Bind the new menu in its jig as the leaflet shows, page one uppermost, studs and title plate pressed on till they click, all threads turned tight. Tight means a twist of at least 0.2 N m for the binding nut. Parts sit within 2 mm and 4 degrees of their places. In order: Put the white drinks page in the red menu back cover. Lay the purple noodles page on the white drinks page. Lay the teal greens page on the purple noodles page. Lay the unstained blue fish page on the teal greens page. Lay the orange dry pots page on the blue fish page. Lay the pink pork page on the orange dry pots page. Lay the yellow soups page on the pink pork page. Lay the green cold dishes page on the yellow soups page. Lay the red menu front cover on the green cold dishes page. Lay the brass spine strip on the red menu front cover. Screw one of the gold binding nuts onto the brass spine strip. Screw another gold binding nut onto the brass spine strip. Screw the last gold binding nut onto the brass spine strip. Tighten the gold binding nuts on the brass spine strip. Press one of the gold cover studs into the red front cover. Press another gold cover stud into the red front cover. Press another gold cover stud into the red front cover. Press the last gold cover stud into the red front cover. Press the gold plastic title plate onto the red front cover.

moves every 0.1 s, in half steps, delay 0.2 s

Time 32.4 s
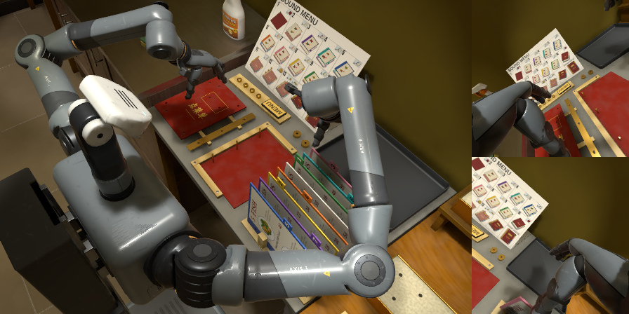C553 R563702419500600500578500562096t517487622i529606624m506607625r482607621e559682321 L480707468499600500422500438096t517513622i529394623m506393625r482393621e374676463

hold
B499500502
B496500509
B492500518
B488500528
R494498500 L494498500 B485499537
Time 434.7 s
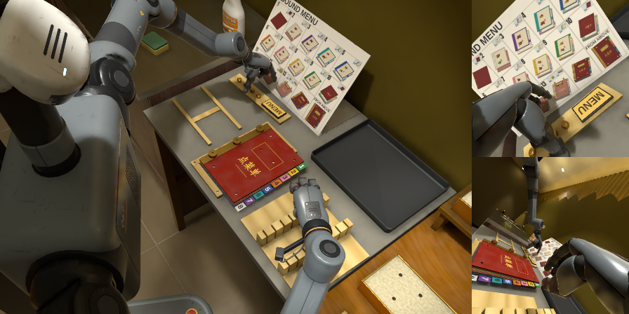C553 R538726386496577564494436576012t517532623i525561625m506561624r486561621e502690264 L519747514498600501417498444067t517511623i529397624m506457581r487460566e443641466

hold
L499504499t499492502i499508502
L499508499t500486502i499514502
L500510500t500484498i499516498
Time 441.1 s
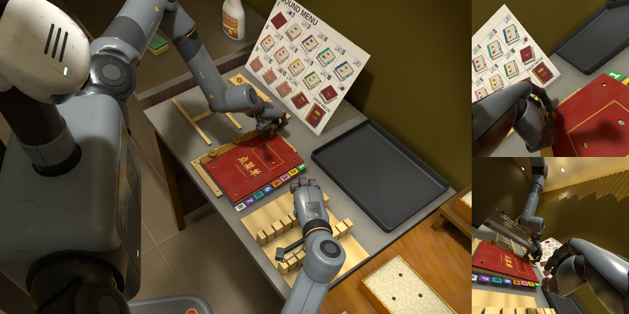C553 R539726386495577564494436576012t517532623i525561625m506561624r486561621e502689264 L528754464498600501418499443005t516470608i525441609m506455564r486457557e454635464

hold
hold
L499506501
L497510503497500500500
L497510503
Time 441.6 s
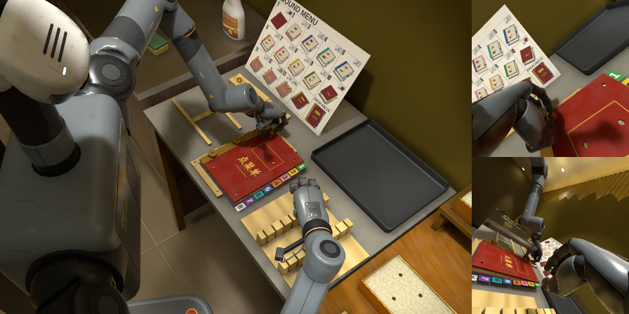C553 R538726386495577564494436576012t517532623i525561625m506561624r486561621e502689264 L528753464498600501418499443005t516470607i525441609m506455565r487458558e454635464

L499508501
L500506500
L500504500
L500504500
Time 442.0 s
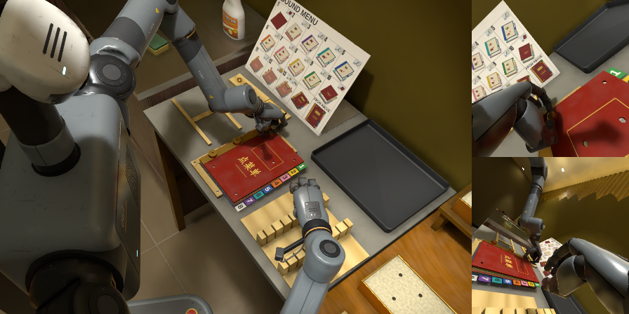C553 R538726386496577564494436576012t517532623i525561625m506561624r486561621e502689264 L527756465498600499417498444005t516470607i525441609m506455565r487458558e455636464

L500506500
hold
hold
Lt502495499
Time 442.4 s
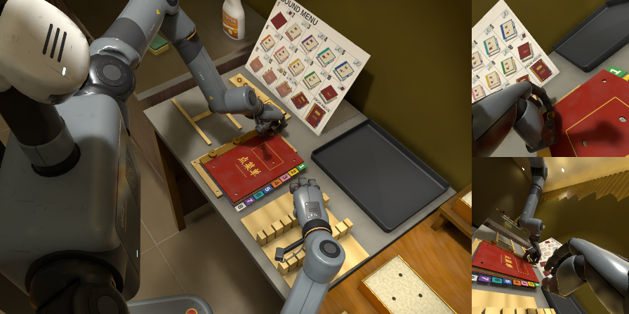C553 R538726386496577564494436576012t517532623i525561625m506561624r486561621e502689264 L527757465498600499418498444005t516470607i525441609m506455565r487458558e455637464

Lt502496499
hold
Lt502495498i500504498m500500499r500499500
Lt501494498i499505498r500499499
Lt501493498i499506498
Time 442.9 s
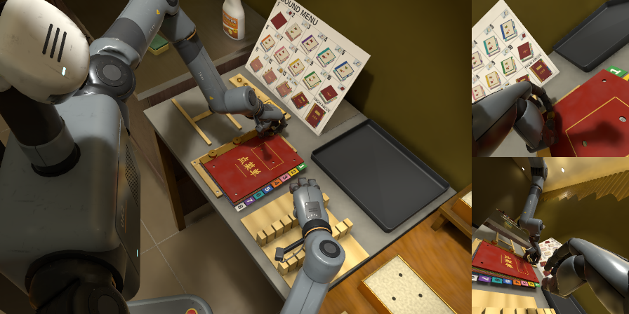C553 R538726386496577564494436576012t517532623i525561625m506561624r486561621e502689264 L527757465498600499417498444005t517470607i525441608m506455565r487458558e455637464

Lt502490497i500509496
L500506500t503483493i499515491m500500501
L499512501t505476488i499521485
L499516501m500500499
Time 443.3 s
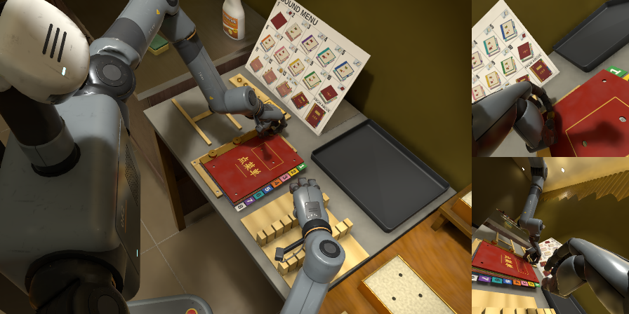C553 R538726386496577564494436576012t517532623i525561625m506561624r486561621e502689264 L527757465498600499417498444005t517470607i525442609m506455565r486457557e455637464

L499522501t505476487
L499526501r500500499
L499526501t505476488
L500528500
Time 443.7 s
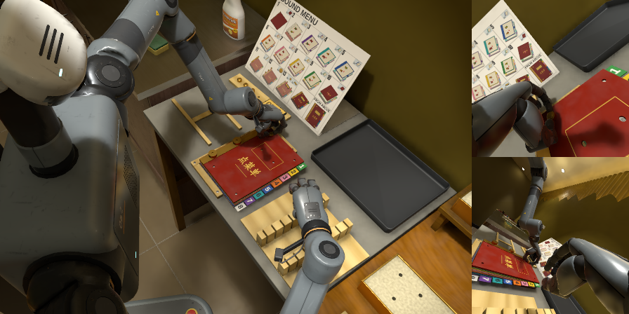C553 R538726386496576564494435576012t517532623i525561625m506561624r486561621e502689264 L527757465499600500417499444004t516469607i525442608m506455564r486457557e455638464

L500530500
R507504504
hold
hold
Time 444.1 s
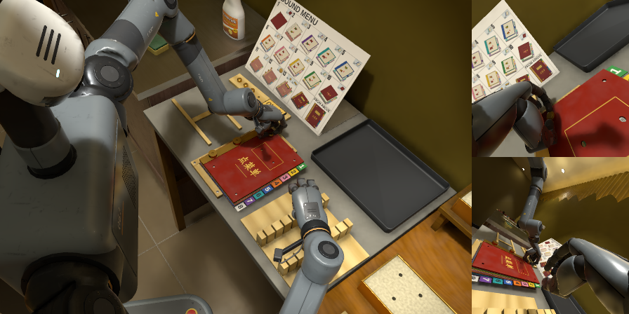C553 R538726386496576564494435576012t517532623i525561625m506561624r486561621e502689264 L527757465500600500418500443005t516470606i525442608m506455564r486457556e455639464

hold
L499518501t505479491i499518489m500500499
L500508500t504482493i499516491
L500500500t504484494i499514493e504488499
R501500501 L500494500t503486495i499512494
L500494500t503487495
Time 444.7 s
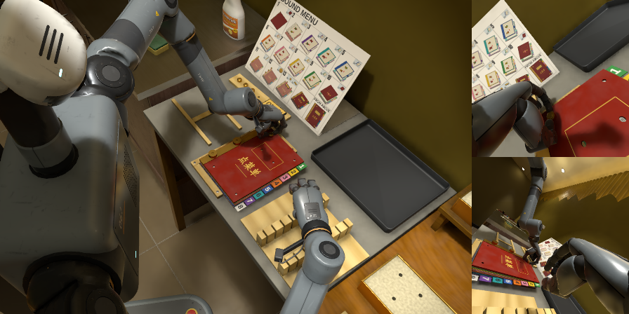C553 R538726386496576564494436576012t517532623i525561625m506561624r486561621e502689264 L527757465499600499418499443005t516470607i525442608m506455563r486457556e455638464

Lt503488495i499511494
L500496500i499510493
Lt503489495
Li499510494
